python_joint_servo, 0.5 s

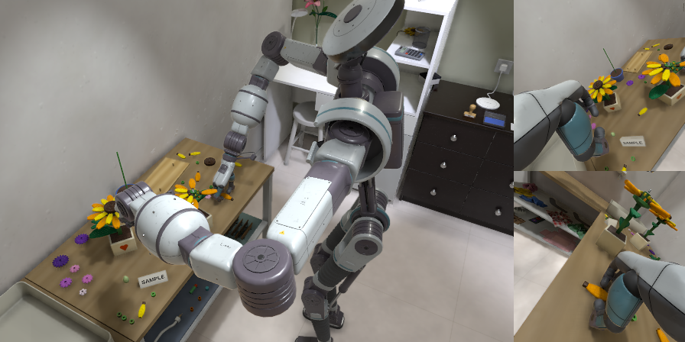R joints 97 38 -136 104 -125 7 -163, 528 -80 -1, 0 3 -100, 29 96 3, 17, tips 24 32 133, 26 84 135, 9 54 93. L joints 107 84 -104 111 88 -44 -3, 601 439 303, 0 0 -100, -87 49 0, 14, tips 24 -34 133, 26 -82 135, 9 -54 93. Torso joints 545. Base. Camera -27 1146 1271, 24 -73 -64, -95 -31 0
right.servo_j([1.700, 0.670, -2.366, 1.823, -2.185, 0.116, -2.845])
right.gripper.move(0.017)
right.move_thumb(0.024, 0.032, 0.133)
right.move_index(0.026, 0.084, 0.135)
right.move_middle(0.009, 0.054, 0.093)
left.servo_j([1.871, 1.467, -1.823, 1.945, 1.543, -0.770, -0.045])
left.gripper.move(0.014)
left.move_thumb(0.024, -0.034, 0.133)
left.move_index(0.026, -0.082, 0.135)
left.move_middle(0.009, -0.054, 0.093)
torso.move(0.545)
base.move(0.000, 0.000, 0.000)

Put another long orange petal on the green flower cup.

right.servo_j([1.701, 0.667, -2.373, 1.820, -2.219, 0.111, -2.810])
right.gripper.move(0.009)
right.move_thumb(0.024, 0.037, 0.133)
right.move_index(0.026, 0.077, 0.136)
right.move_middle(0.008, 0.054, 0.093)
left.servo_j([1.873, 1.466, -1.822, 1.945, 1.543, -0.771, -0.044])
